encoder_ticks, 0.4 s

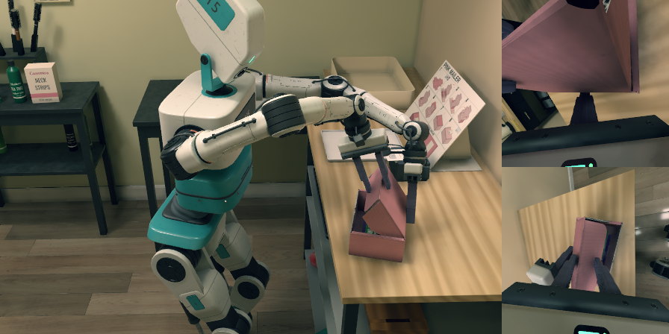R joints 122 7 -117 88 -78 65 -14, 534 5 180, 37 1 -93, -93 -1 -37, 45. L joints 90 11 -102 44 -58 64 22, 637 22 68, 7 -47 -88, 7 88 -46, 0. Torso joints 340. Base. Camera 563 -1318 1031, -25 82 -52, 96 28 -3
3439,2123,720,3054,1165,2786,1886,45,3068,2178,886,2550,1391,2779,2294,0,340,0,0,2048

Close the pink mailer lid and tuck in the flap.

3456,2102,654,3188,1046,2698,2070,44,3068,2177,887,2545,1392,2782,2293,0,339,0,0,2048
